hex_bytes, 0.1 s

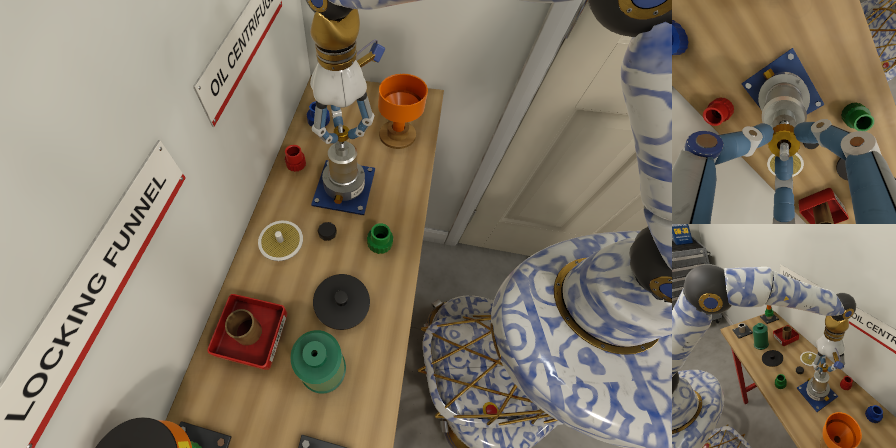R -17 488 485, 0 100 0, 23 0 -97, 23, tips 0 -20 145, 18 9 145, -17 9 145. Base. Camera 665, -5 86 50, 100 6 0

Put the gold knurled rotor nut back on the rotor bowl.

7FF7FF813800800800F12800800800800800800800800800800800800
